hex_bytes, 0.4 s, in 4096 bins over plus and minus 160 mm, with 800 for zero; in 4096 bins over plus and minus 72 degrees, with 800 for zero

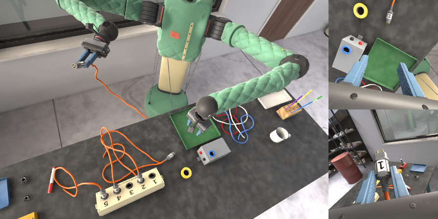R -281 615 570, -39 12 -91, -90 14 41, 27. L 240 812 378, 0 100 0, -65 0 76, 56. Camera 1986, 10 86 50, 99 -11 0

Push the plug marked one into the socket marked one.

7FD7EC7FD800800800FED8028028008008008007D0
